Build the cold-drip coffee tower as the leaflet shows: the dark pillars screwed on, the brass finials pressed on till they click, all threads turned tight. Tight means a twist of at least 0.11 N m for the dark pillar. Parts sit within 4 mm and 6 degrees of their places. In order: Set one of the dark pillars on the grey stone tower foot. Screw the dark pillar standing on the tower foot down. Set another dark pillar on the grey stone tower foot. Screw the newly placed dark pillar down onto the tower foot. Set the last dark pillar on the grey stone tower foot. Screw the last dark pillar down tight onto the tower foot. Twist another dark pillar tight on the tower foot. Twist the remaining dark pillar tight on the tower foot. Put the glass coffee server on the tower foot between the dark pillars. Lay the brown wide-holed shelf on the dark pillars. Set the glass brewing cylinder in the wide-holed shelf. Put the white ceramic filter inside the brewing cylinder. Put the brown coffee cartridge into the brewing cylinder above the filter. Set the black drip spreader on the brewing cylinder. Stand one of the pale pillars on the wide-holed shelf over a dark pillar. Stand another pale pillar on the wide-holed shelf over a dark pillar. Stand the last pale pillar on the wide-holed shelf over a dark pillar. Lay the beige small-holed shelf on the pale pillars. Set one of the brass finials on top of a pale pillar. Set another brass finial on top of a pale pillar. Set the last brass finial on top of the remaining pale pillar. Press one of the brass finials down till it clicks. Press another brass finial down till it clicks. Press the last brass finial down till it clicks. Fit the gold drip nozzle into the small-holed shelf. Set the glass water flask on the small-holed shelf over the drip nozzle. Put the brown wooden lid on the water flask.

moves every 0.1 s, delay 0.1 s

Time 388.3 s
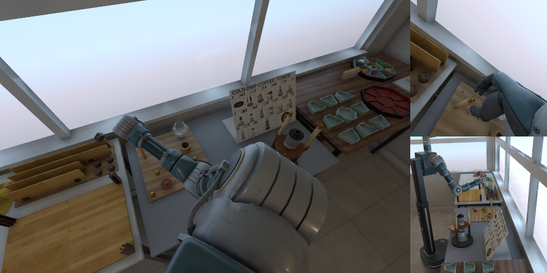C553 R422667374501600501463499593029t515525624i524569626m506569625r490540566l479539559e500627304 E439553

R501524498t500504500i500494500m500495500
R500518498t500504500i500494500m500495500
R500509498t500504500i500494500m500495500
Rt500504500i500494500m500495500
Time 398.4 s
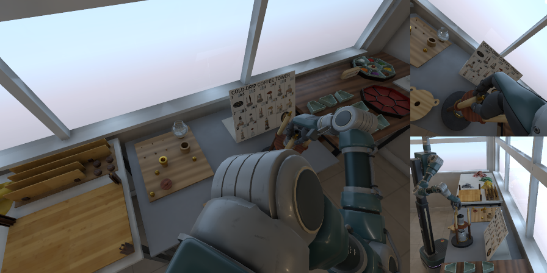C553 R584635352502600501462500592015t514530624i524558626m506561625r490543556l478542551e577610254 E439553

R499499499m500505500r500498506l501497503
Rt501498500i500506500r500499504l500499504
Rr500497504l500499503
R499497500r500499505l500499506
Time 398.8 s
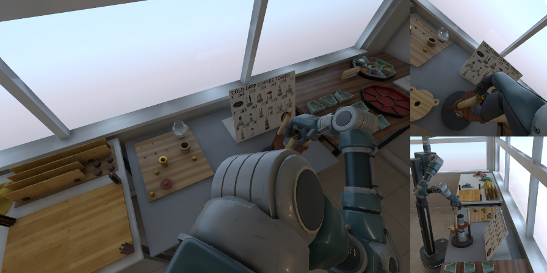C553 R584635352502600501462500592028t514525624i524568626m506567625r490541560l478540553e577610254 E439553

R499489500t500501500
R497480501
R493470503500502500500r500500502
R486470506500506500500
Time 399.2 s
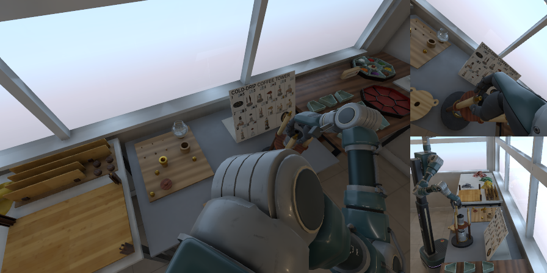C553 R584630352502600501462500592026t515526624i524568625m506567625r490540565l478539559e579608254 E439553

R475489509500512500500r500500501
R468510510500517500500
R467522506500519500500
R472525501500519500500e473525497
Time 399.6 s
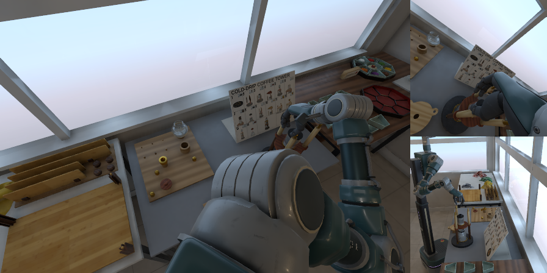C553 R575626356502600501477500597026t515526624i524568625m506567625r490540566l478539559e578610257 E439553

R477527497500519500500
R479528496500519500500
R481528494501519500500
R483528492500519500500
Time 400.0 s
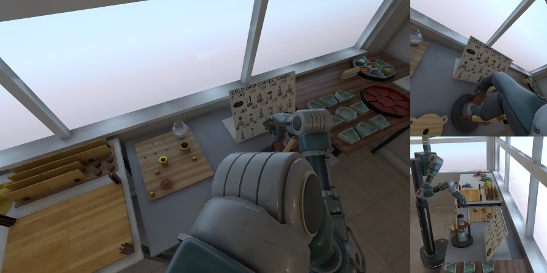C553 R565637356502600501505499600026t515526624i524568626m506567625r490540566l478539559e566620254 E439553

R485527491500519500500e471515490
R487527490500519499500e482507488
R490527489500519499500e491501486
R491527487500519500500e494499487
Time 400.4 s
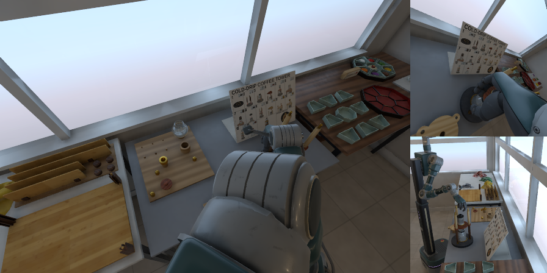C553 R559650352502600501536498593026t515526624i524568625m506567625r490540566l478539559e554626247 E439553

R492527486500519500500e495499489
R493527485500519500500e496499491
R494528484500519500500e497499492
R495528483500519500500e498499494
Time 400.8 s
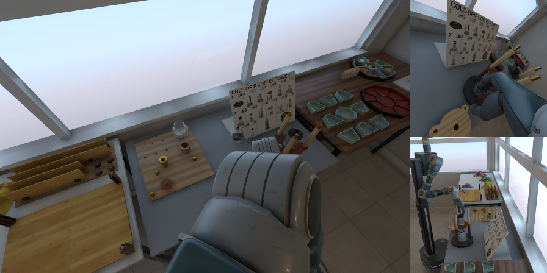C553 R557660347502600501557498582026t515526624i524568625m506567625r490540566l478539559e552625243 E439553

R497528482500519500500e499498495
R499528481500519500500e501497496
R501529480500519500500e503497497
R502531479500519500500e504498499
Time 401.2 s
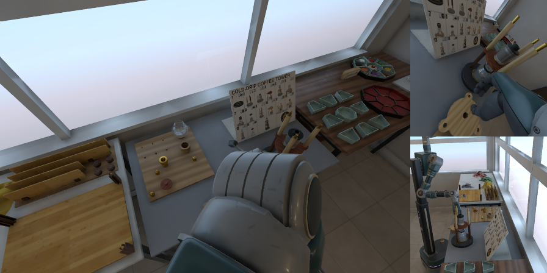C553 R556672340501600501578498563026t515526624i524568626m506567625r490540566l478539559e552625240 E439553

R503534480500519500500e505499502
R504534483500517500500e506499506
R503528489500511500500e509498509
R502520495500505500500e511497509
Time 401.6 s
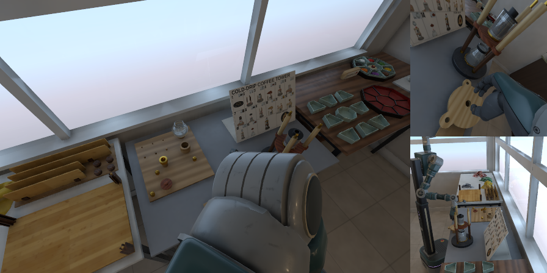C553 R557686332502600501591498540026t515526624i524568626m506567625r490540566l478539559e553624240 E439553

R500510498e507499506
Re503500503
hold
hold
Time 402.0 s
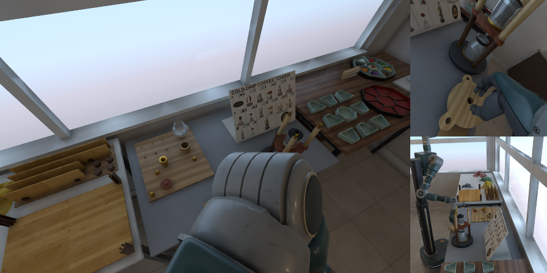C553 R558691331501600501593498536026t515526624i524568626m506567625r490540566l478539559e556623242 E439553

Ri500501500
Rt500490502i500513501m501507501r500500502l501500501
Rt500468500i500536496m500521500r499504520l501498507
Rt500450491i499547490m499545493r496531544l498512535
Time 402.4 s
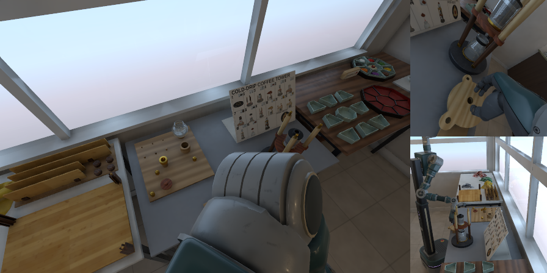C553 R558691331501600501593498536036t515521626i524574626m506570626r490540567l479539560e556623242 E439553

Rt499450482i497548481m498550486r495572542l493550544
Rt498466483m498542483r495584519l490581521
Rt499484489r500562497l492572495
Rt501493494r503522493l497539482
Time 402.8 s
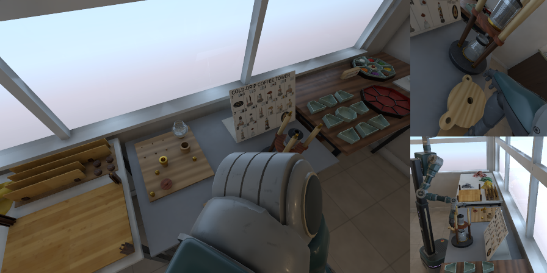C553 R558691331501600501593498536096t513466610i522628608m504627610r485621610l470610598e556623242 E439553

Rt502497496r503509494l501512490
R499501499t501504503i500497503m500495504r501498503l503497503
R499505500i500496504l502497503e503499505
R499510500i500496504m500495504r500497504l501496504e507499508
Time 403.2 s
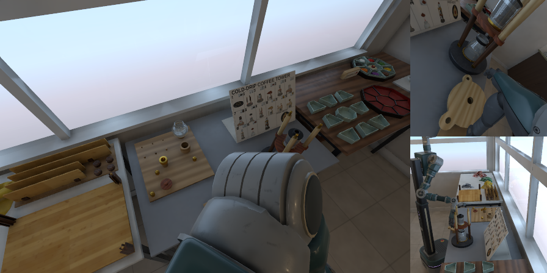C553 R558692331501600501593498536096t515466609i521628609m504628611r488627608l471619591e556623242 E439553

R500515500t500504503i500495504m500495504r500494504l500495505e511498512
R500518500t500504503i500494505m500496504r500494504l500495504e511498513
R499515500i500494504m500495504r500494504l500495504e509498512
R499510499t500503502i500494504m500495504r500495503l500495503e506499509
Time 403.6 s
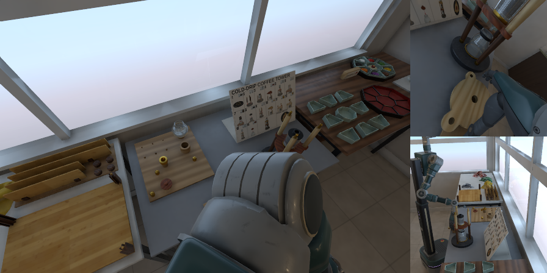C553 R558698331501600501593498537096t515471613i521622614m504622616r488620613l472612597e560622246 E439553

R499505499t500503502i500494504m500494504r500495503l500495504e503499506
Rt500503502m500495503r500496503l500495504
Rt500504502i500496503m500495503r500496503l500495503
Rt500505503i500495503m500495503r500496503l500495503
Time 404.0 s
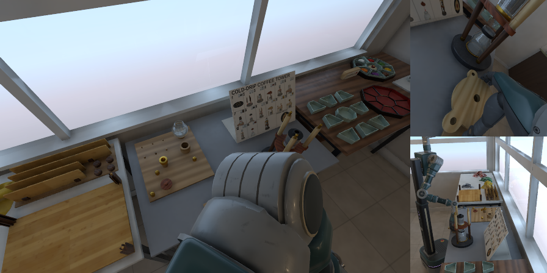C553 R558701331501600501593498536096t515475616i521615619m504615620r488615617l472606601e562622248 E439553

Rt500505503i500495503m500495503r500495503
Rt500504503i500499501m500495503r500495503l500500501
Rt500499500m500495503r500495502
Rt500499499m500495502r500495501l500499501
